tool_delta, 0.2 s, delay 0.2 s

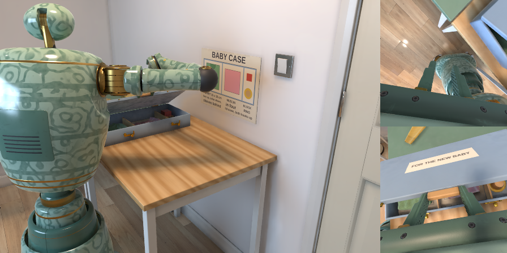R -215 382 1426, -35 79 51, 82 0 57, 60. L -650 431 1380, 11 99 8, 92 -7 -39, 30. Base. Camera 592, 0 36 93, 100 0 0

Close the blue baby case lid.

R465499514501508500495 L500500500 B500500500
